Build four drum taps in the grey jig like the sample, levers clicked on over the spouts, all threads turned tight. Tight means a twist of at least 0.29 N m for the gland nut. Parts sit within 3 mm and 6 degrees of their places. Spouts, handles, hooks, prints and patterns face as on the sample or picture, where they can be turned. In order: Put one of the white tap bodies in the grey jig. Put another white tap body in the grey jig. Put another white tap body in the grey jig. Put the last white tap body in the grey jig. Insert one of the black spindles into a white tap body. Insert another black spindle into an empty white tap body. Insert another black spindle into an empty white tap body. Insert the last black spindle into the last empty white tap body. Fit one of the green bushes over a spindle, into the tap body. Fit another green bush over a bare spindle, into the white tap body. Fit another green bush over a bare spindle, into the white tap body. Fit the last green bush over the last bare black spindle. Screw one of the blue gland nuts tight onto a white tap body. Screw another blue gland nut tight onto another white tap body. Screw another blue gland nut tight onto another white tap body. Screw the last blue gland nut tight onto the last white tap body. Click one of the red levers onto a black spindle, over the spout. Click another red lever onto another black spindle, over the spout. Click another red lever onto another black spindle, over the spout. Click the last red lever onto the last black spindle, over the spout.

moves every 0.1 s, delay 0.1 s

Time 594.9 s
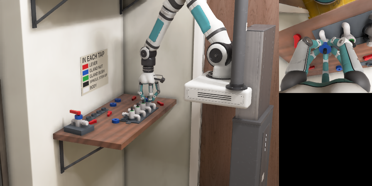C515 R509655803500600501402500518031t500476647i522492646m514518647r487519647l477493647e554509763

R502501500500553500500
R501500500500552500500
R501500500500552501500
R501501500500553501500
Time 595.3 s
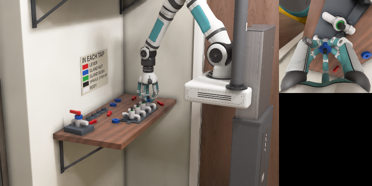C515 R509655803501600501443500582031t500475647i522492646m514518647r487519647l477493647e553510763

R502500500500553500500
R501500500500552500500
R501501499500552501500
R501500499500553501500
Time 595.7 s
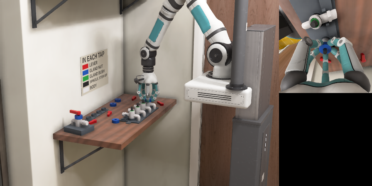C515 R509655803500600500517500598031t500475647i522492646m514518647r487518647l477493647e553510763

R501500500500552500500
R501501500500546500500m492492495
R501500500500538500500
R501500500500523500500
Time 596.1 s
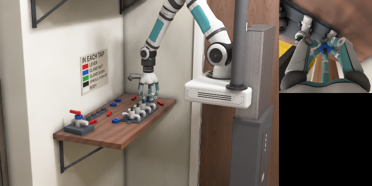C515 R509655803500600500579500561031t500475647i522492646m514518647r487518647l477493647e553510763

hold
hold
Ri496505498m491494495l510500496
Rt500504498i497504498m493495496r502494497l508500497
R501500500500501501500t500501499i499501499m498498499r501498499l503500499
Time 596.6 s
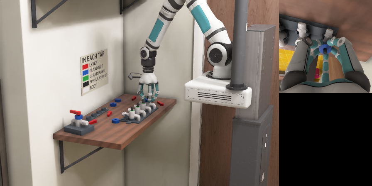C515 R509655803501600500590499544030t500475647i522491646m515517647r488519647l477493647e553510763

R501499500500502501500t500499500i500499500m501500500r500501500l499500500
R501498500i501500500m500501500
R501498500500499500500t500499500m500501500r499501500l499499500
R501498500500489500500t500499500i501500500m500501500l499499500
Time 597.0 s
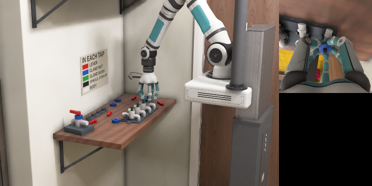C515 R509655803500600500591500542033t500474647i523490647m516518647r488520647l475494647e554509763

R501498500500478500500t500497500i503500500m501503500r498502500l497499500
R501498500500470500500t500495500i506499500m503506500r495505500l495498500
R501499500500466500500t500496500i505500500
R501499500500464500500t500498500m502505499r496503499l498498499
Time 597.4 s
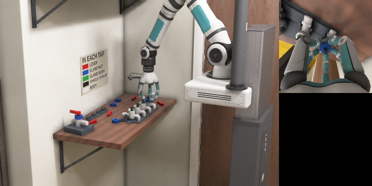C515 R509654803500600500571500571041t500470647i527490647m517521647r485523647l472492647e554509763

R501500500500463500500
R501500500500459500500
R501499500500458500500
R501499500500472500500m499500500
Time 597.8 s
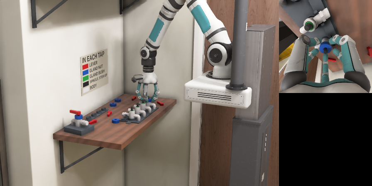C515 R509655803500600500520500598046t500469647i529490647m519525646r482525646l471491646e554509763

hold
R501499500500498500500
hold
hold
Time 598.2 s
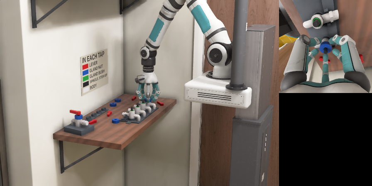C515 R509654803500600500503500600046t500469647i529490647m518525646r482525646l471491646e554509763

R501500500500500500500t500503500i499501500m499499500r501499500l501500500
R501501500500499500500t500506500i495502500m498496500r503496500l504501500
hold
R501500500500502500500t500506500i495502500m497496500r503496500l504502500
R501499500500504500500t500506500i495502500m497496500r503496500l504502500
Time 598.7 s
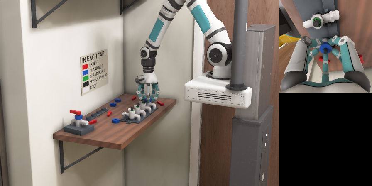C515 R509655803500600500502500600039t500474647i526491647m517522646r484522646l473491646e554510763

R501499500500508500500t500506500i495502500m497496500r503496500l504502500
R501499500500522501500t500501499i499500500m499500500r501498500l504501500
R501500500500534501500t500500499m500500499r500500499l505501500
R501501500500536500500t500506497i494504497m496496498r502495498l504501498
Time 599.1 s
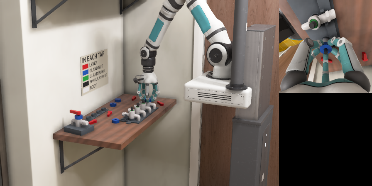C515 R509655803500600500519500598033t500477648i523491648m515520647r486520647l477493647e554509763

R501501501500532500500t500509497i490506495m494493496r504493496l505501497
R501500501500533500500
R501500501500533500500i492506496l506498497
R501500500501522500500i493507497m492495497l506497498
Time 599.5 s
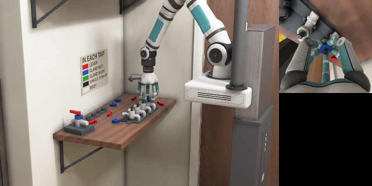C515 R509655803500600500564500577031t500477647i522490647m516519646r487520646l478496646e553510763

Ri494509497r501493498l507495498
R502500501
hold
Rt500509496i493512495m490495496r501489496l508500497
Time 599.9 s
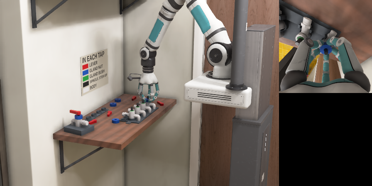C515 R509655802500600501578499563031t500478647i521489647m516518647r489521646l478492646e553510763

R502501501500502500500t500514493i487514491m486489492r505484492l514503493
R502502501500505500500t500518491i482516488m483485489r508479489l519505490
R502501501500511500500i482516488
R502501501500519500500m484485488r508479488l518505490
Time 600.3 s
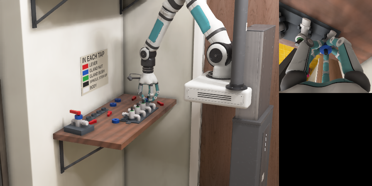C515 R509655802500600501581499559030t500478647i520490646m515518646r489520646l479492646e553510763

R502501501500526500500i483517488r508478488l518505490
R503501501500531501500
R503501501500531501500i483518488m483485488r506477488
R503501502500527500500
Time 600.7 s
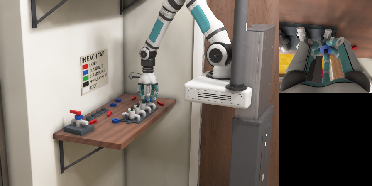C515 R509655802500600501597500525030t500478647i520489646m517517646r491521646l479494646e553510763

R503501502500517500500i485521488m480488488r502475488l519501490
R503501501i486522489m479489489r501474488l520498490
Rr500473488l522496489
hold
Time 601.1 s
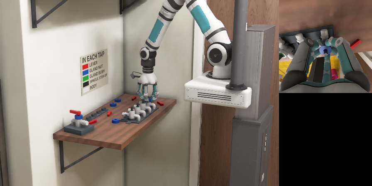C515 R508656803500600501600500507030t500479647i517487646m517515646r491523646l477496646e553510763

R503501500500503500500t501517491i487523489m478490489r500471487l524496488
R503501501500510500500t501518490i487524488m477490488r500470486l525496487
R503501501500518500500t501518490l526495487
R503501500500521500500t501518490l526494487
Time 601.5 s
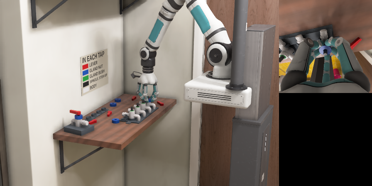C515 R508655803500600501600500499029t500479647i517489646m516515645r491522646l476496646e553510763

R503501500500519500500t501519490m478494490
R502501500500513500500i486516489m478496491l529494485
hold
Rt501521489i487504494m480497492l530494485
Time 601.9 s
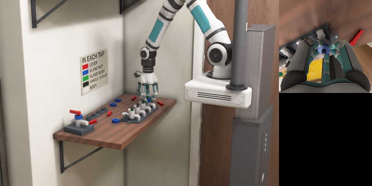C515 R509655803500600501598500479027t500476648i519502644m513514644r490520645l474495647e553510763

Ri487502494l530494484
R502501501500500500500t500516492i491501496m488495495r504479490l524499489
R502501501500489500500t500506497i497501498m495499498r501493497l509499497
R502500501500479500500t500501500i500501500m501500500r500501500l500501500
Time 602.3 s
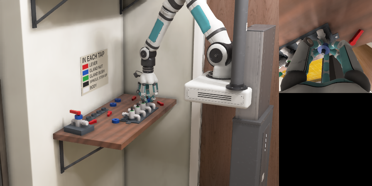C515 R509655803500600501598500482027t500476648i519501644m512514644r490520645l474494647e553510763

R502500501500484500500t500500499i501501500m501501500l500501500
Rt500499500i501500500r500501500l499501500
R501500499500499500500i501499499m500500499
Rt500497500i503498499m501502500r498502500l497499499
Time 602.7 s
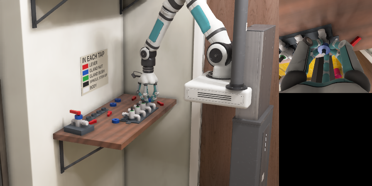C515 R509655803500600501600500500032t500474648i521502645m514516645r489522646l472494648e553510763

R501499500t500493499i507494500m504507500r495505500l494497499
R501498500t500493498i509491501m506510501r492506500l495496499
R501494500t500496499i507492503m504508502r494504501l498497500
R501489500t500500499i504494502r497501501l501498500
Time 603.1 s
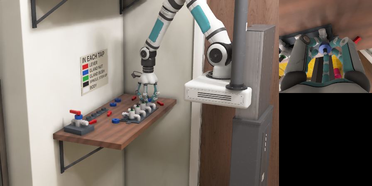C515 R509655803500600501600499501045t500468647i527496645m518522645r484526646l468491647e553510763

R501484500r499499501l503500500
R501482500i500498500
R501488500t500501500
R501495500i500499500
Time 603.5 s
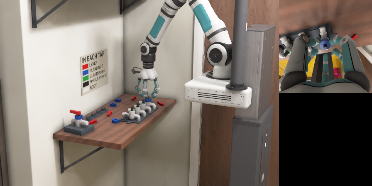C515 R509649803500600501600500501048t500468646i529491646m519525647r482526647l470491647e556507760

hold
hold
R493495502500490500500i499500500m499499499r501498499l502500499
R483490505500479500500t500504499i495502499m496495498r504494498l507502498
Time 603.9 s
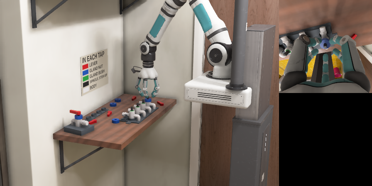C515 R509648803501600501600499502047t500469646i529491646m519525647r482526647l470491647e557506760

R476490507500470500500t500501500i499500500m499499500r501498500l501500500
R473493508499465500500t500502499i498501499m498498499r502497499l503501499
R471496509499461500500t500499501i502499501m501501501r499502501l498499501
R471498509500458500500
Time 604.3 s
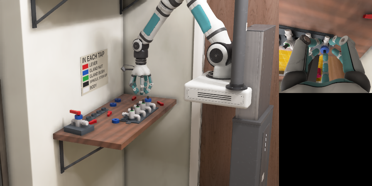C515 R498645806501600500588499547041t500471646i527491646m517523646r484522646l474492646e553508761

R472498508500457501500l498499501
R473498508500457501500r499501500
R475499508500457500500
R475500508500457500500
